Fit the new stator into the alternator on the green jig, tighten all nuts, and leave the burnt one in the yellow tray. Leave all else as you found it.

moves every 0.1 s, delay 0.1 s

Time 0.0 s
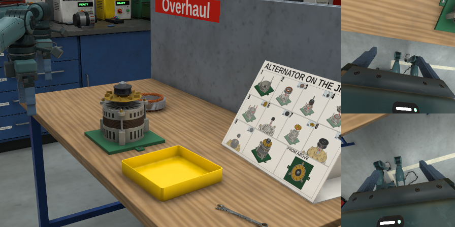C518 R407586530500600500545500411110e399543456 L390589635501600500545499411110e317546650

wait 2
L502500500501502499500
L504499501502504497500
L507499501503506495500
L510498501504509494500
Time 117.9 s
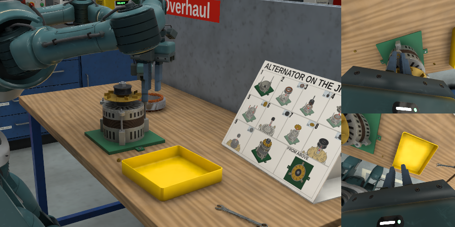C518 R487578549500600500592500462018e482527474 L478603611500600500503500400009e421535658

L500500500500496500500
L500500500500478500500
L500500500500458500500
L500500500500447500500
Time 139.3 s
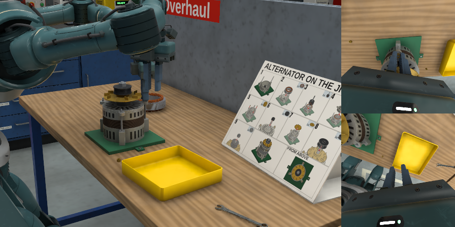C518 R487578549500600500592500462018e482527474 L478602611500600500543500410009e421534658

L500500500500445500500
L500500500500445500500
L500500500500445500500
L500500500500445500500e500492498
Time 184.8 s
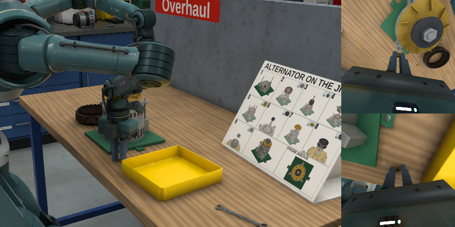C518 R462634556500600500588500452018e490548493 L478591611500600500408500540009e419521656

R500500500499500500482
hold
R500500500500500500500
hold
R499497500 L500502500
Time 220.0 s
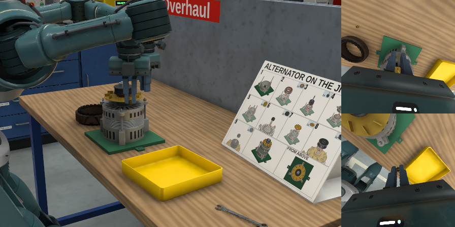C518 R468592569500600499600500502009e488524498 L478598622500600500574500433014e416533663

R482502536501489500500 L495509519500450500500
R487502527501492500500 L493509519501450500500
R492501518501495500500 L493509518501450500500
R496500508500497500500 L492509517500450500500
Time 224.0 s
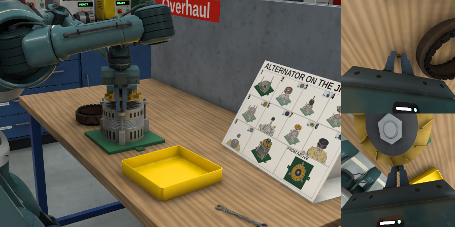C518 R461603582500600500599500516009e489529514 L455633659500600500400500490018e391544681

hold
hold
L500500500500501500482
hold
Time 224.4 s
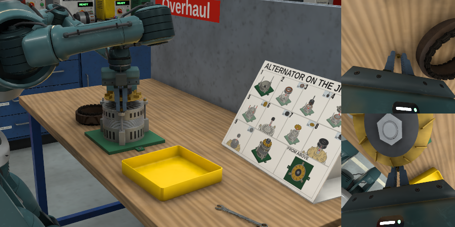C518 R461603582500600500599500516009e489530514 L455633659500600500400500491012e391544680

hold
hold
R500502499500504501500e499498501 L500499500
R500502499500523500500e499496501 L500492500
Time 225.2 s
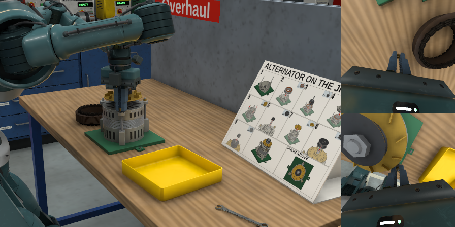C518 R462603582500600500585500447009e489528514 L453622657500600500401500513009e388539682

R499502500500556500500 L482460482500541501500
R499502500500557500500e499496501 L478464477500542501500
R499502500500557500500 L475467475499542500500e483485502
R499502500500557500500 L473469473499542500500e483487502
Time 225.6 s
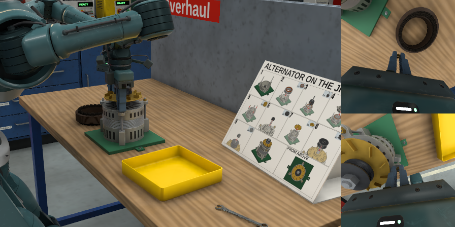C518 R462603582500600500519500402009e489526514 L444606649500600500426500568009e380532683

R499502500500556500500 L473470473499541501500e484488502
R499502500500556500500 L475472475500539501500e489489500
R499502500500556500500 L478475479500534501500
R499502501500556500500 L485481485499525500500
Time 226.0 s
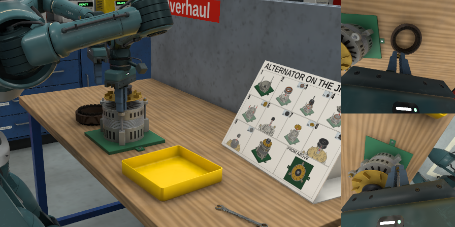C518 R462603581500600500442500419009e488524515 L433594638500600501474499597009e375527683

R499502501500556500500e497493505 L491488491499516500500
R499502501500557500500 L496494495500508500500
R499502501500557500500 L499498499
R499502501500556500500
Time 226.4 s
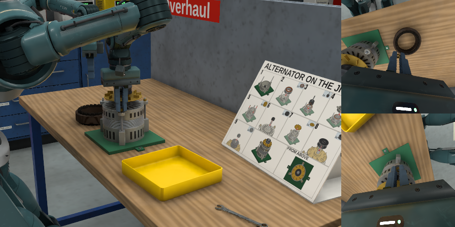C518 R462603581500600500401500487009e487521515 L431590635500600500490500599009e374526683

R500502501500556500500e497492504
R500502501500556500500
R500502501500557500500
R500502501500557500500
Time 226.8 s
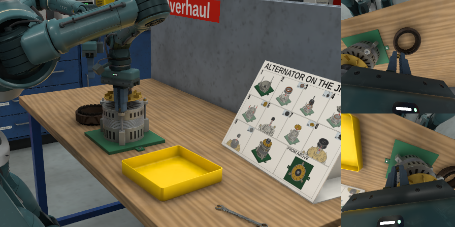C518 R461603581500600500423500563009e486518516 L431590636500600500489500599009e373526683

R500501501500556500500e495490505
R500501501500556500500
R500501501500556500500
R500501501500557500500
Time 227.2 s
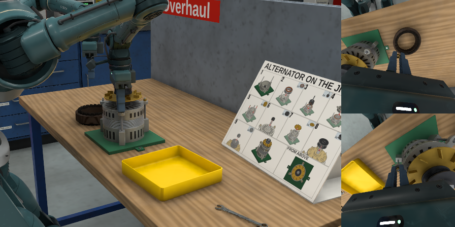C518 R461603582500600500493500600009e484514518 L431590636500600500489500599009e374526683

R500501501500557500500
R500501501500556500500e494489505
R500501500500552500500
R500501500500533500500
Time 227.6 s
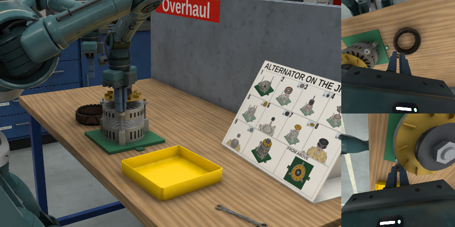C518 R461603582500600500567500574009e482510520 L431590636500600500489500599009e374526683

hold
R500501500500502500500
hold
R500501500500500500510
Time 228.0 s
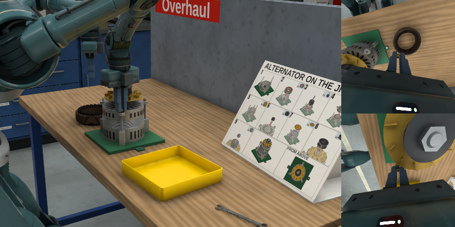C518 R461603582500600500575500566009e482509520 L431590636500600500489500599009e373526683

R500501500500500500505
hold
hold
R500500500500496500500
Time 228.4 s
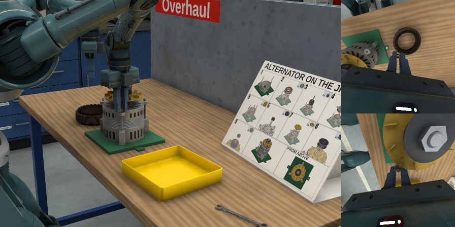C518 R461604582500600500575500566014e482509520 L431590636500600500489500599009e373526683

R500500500500477500500
R500500500500457500500
R500500500500447500500
R500500500500445500500e504507497
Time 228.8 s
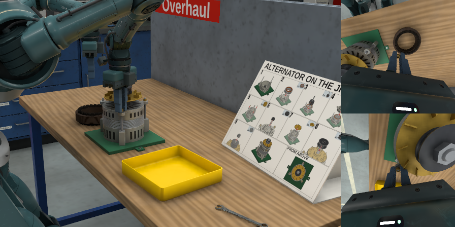C518 R461604582500600500532500595014e484513519 L431590636500600500489500599009e373526683

R500500500500445500500
R500500500500445500500
R500500500500445500500
R501500500500445500500
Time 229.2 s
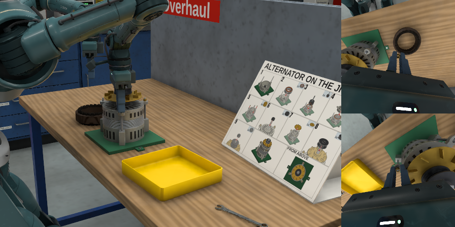C518 R461604582500600500454500589014e485516517 L431590636500600500489500599009e373526683

R500500500500445500500e503507497
R500500500500445500500
R500500500500445500500
R500501500500445500500
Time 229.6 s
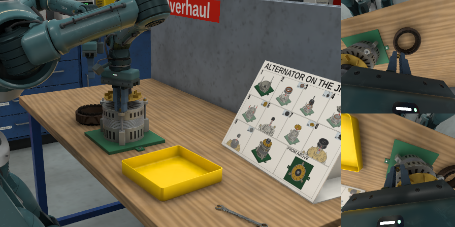C518 R461604582500600500404500529014e487520516 L431590636500600500489500599009e373526683

R500500500500445501500e502505498
R500500500500445501500
R501500500500445500500
R500501500500445500500
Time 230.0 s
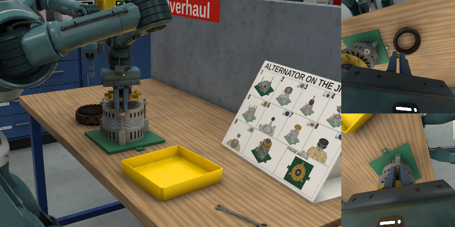C518 R461604582500600500413500450014e488523515 L431590636500600500489500599009e373526683

R500500500500445500500e501504500
R500500500500445500500
R500500500500445500500
R500500500500445500500
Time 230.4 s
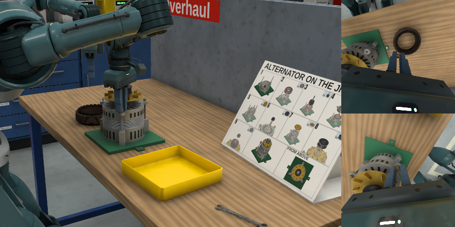C518 R461604582500600500475500403014e488525515 L431590636500600500489500599009e374526683

R500500500500445500500e501503499
R500500500500445501500
R500500500500445501500
R500500500500445500500e501504499
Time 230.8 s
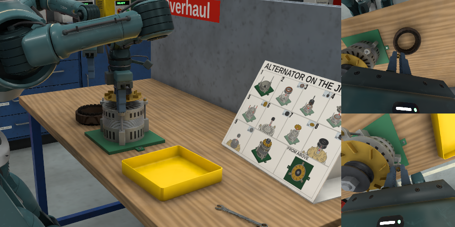C518 R461604582500600500553500415014e489527514 L431590636500600500489500599009e374526683

R500500500500445500500
R500500500500449500500
R500501500500467500500
R500502500
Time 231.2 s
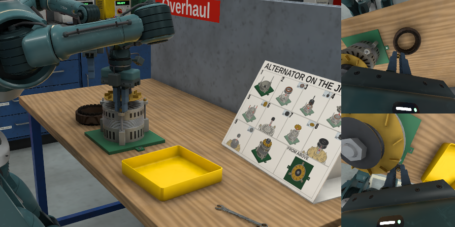C518 R461604582500600500594500467014e489529514 L431590636500600500489500599009e374526683

hold
hold
hold
R500500500500500500486
hold
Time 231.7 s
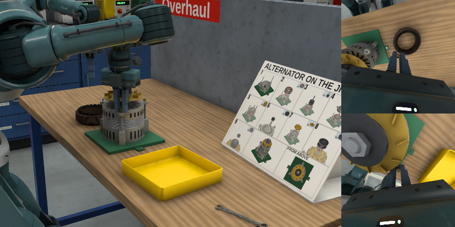C518 R461604582500600500595500468014e489529514 L431590636500600500489500599009e374526683

hold
hold
R500500500500512500500e499496501
R500500500500533500500
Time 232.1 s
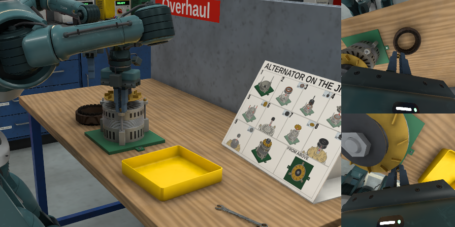C518 R461604582500600500594500467009e489529514 L431590636500600500489500599009e374526683

R500500500500549500500
R500500500500554500500
R500500500500555500500e499494500
R499500500500555500500
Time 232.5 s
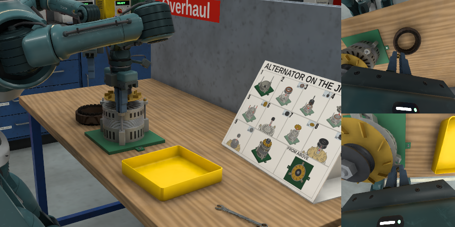C518 R462604582500600500551500414009e489527514 L431590636500600500489500599009e374526683

R499500500500555500500
R499500500500555500500
R499500500500555500500e498493502
R499500500500555500500
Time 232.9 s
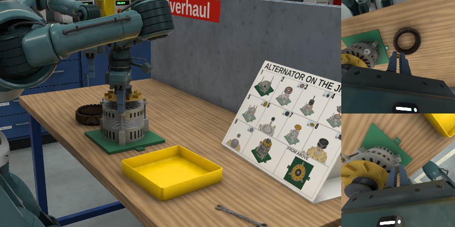C518 R462604582500600500473500404009e488525515 L431590636500600500489500599009e374526683

R499500501499555500500
R499500501500555500500
R499500501500555500500e498493502
R499500501500555500500
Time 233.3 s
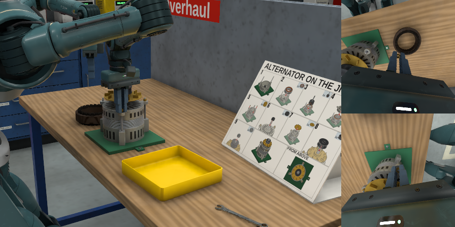C518 R462604581500600500412500453009e488523515 L431590636500600500489500599009e374526683

R500500501500555500500
R500500501500555500500
R500500501500555500500e497491502
R500500501500555500500 L500500500
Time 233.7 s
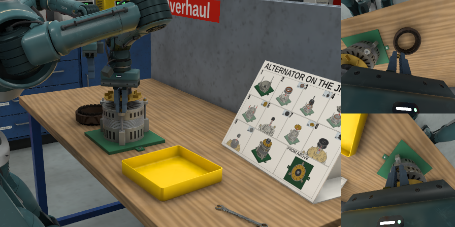C518 R461604581500600500405500531009e487520516 L431590636500600500489500599009e374526683

R500500501500555500500
R500500501500555500500
R500500501500555500500
R500500501500555500500e496490504
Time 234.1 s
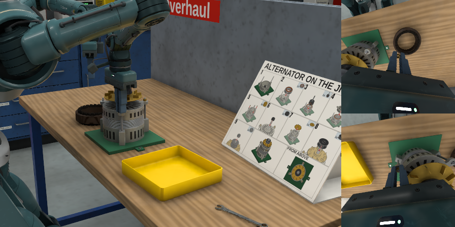C518 R461604581500600500456500590009e486517517 L431590635500600500489500599009e374526683

R500499501499555500500
R500500501499555500500
R500499501500555500500
R500499500500555500500e494489504
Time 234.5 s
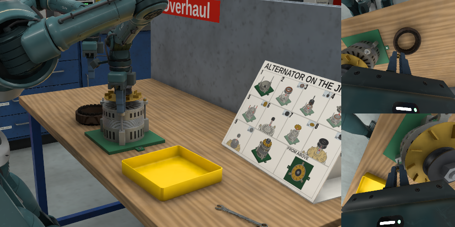C518 R461604582500600500534500594009e484513519 L431590635500600500489500599009e374526683

R500499500500543500500
R500499500500522500500
hold
hold
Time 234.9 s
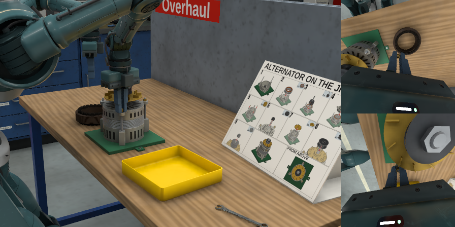C518 R461604582500600500575500566009e483511520 L431590636500600500489500599009e374526683

R500499500500500500500
hold
hold
R500499500500500500510
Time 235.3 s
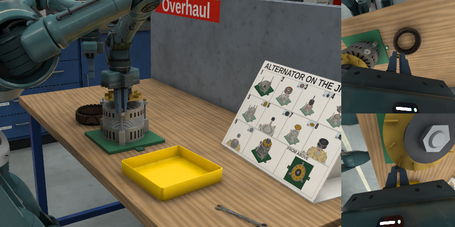C518 R461604582500600500575500566009e483511520 L431590636500600500489500599009e374526683

R500499500500500500505
hold
hold
R500501500500492500500
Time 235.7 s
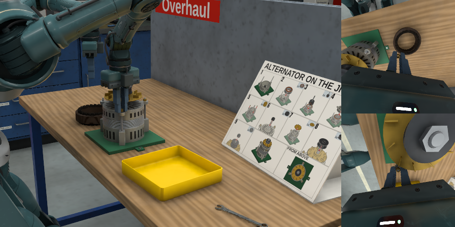C518 R461604582500600500575500566014e483511520 L431590636500600500489500599009e374526683

R500501500500471500500
R500500500500453500500
R500500500500446500500
R500500500500445500500
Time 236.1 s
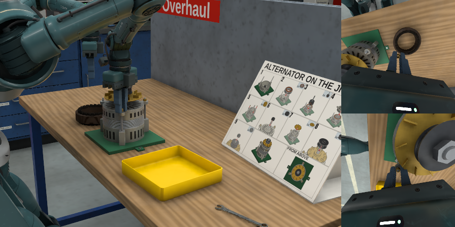C518 R461604582500600500536500593014e484514518 L431590636500600500489500599009e374526683

R500500500500445500500e503507498
R500500500500445500500
R500500500500445500500
R500500500500445500500
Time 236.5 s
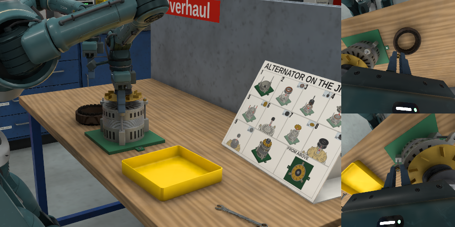C518 R461604582500600500458500591014e486518517 L431590636500600500489500599009e374526683

R500500500500445500500
R500500500500445500500e502505498
R500501500500445500500
R500500500500445500500
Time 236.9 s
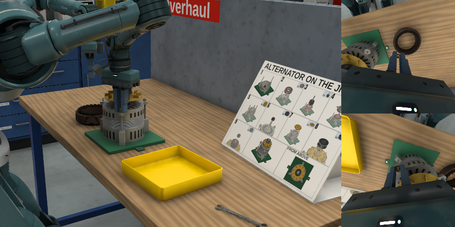C518 R462604582500600500405500532014e487521516 L431590636500600500489500599009e374526683

R500500500500445501500
R500500500500445501500e502504497
R500500500500445500500
R500500500500445500500
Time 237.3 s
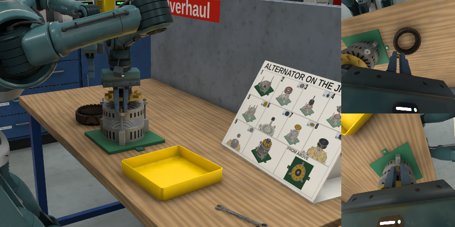C518 R461604582500600500411500454014e488523516 L431590636500600500489500599009e374526683

R500500499500445500500
R501500500500445500500e501504499
R500500500500445500500
R500500500500445500500
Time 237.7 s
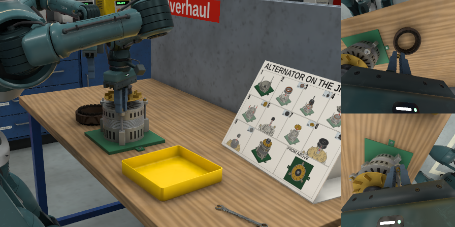C518 R462604582500600500471500404014e488526515 L431590636500600500489500599009e374526683

R500500500500445501500e501504499
R500500500500445501500
R500500500500445500500
R500501500500445500500
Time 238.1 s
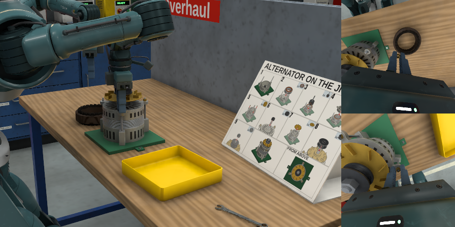C518 R461604582500600500549500413014e489528514 L431590636500600500489500599009e374526683

R500500500500445500500e500502501
R500500500500453500500
R499500500500474500500
R500500500
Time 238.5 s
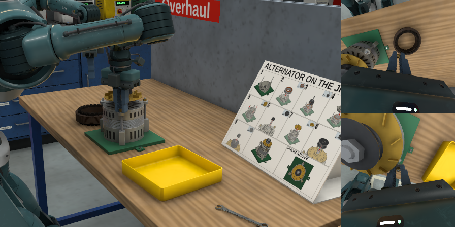C518 R461604582500600500594500466014e489529514 L431590636500600500489500599009e374526683

hold
hold
R500500500500500500486
hold
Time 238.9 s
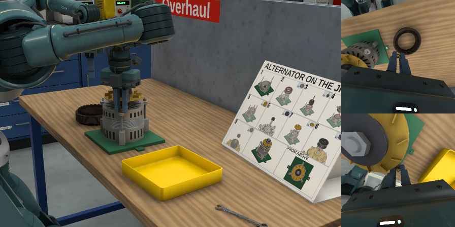C518 R461604582500600500595500469012e489529514 L431590636500600500489500599009e374526683

hold
hold
R500500500500509500500
R500500500500529500500
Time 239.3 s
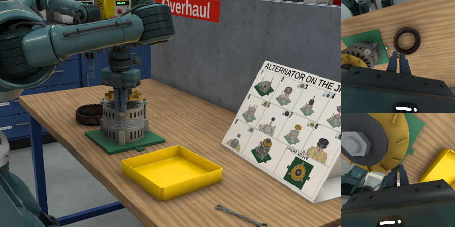C518 R461604582500600500593500464009e489529514 L431590636500600500489500599009e374526683

R500500500500547500500e499495501
R500500500500554500500
R500500500500555500500
R500500500500555500500
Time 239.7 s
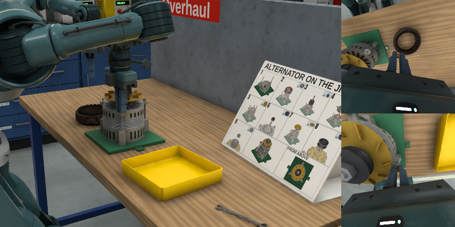C518 R461604582500600500545500411009e489527514 L431590636500600500489500599009e374526683

R500500500500554500500e498494502
R500500500500555500500
R500500500500555500500
R500500500500555500500
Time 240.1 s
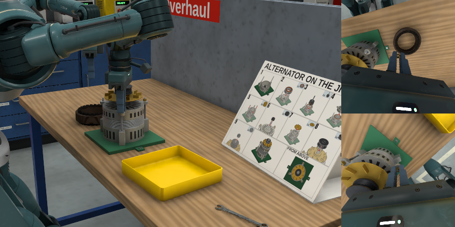C518 R462604582500600500467500405009e489526514 L431590636500600500489500599009e374526683

R500500500499555500500e498493503
R500500501499555500500
R500500501499555500500
R500500501500555500500
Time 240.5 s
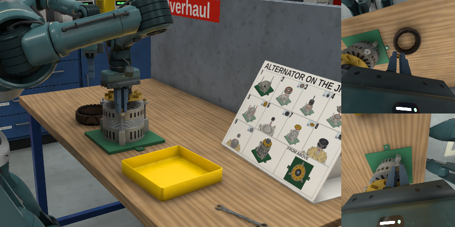C518 R461604582500600500409500458009e488523515 L431590635500600500489500599009e374526683

R500500501500555499500
R500500501500555500500e497491502
R500500501500555500500
R500500501500555500500
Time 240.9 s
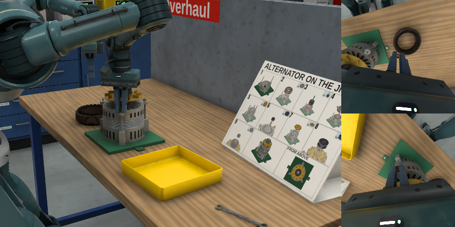C518 R461604582500600500407500537009e487520516 L431590635500600500489500599009e374526683

R500500501500555500500
R500500501500555500500
R500500501500555500500e496490504
R500500501499555500500
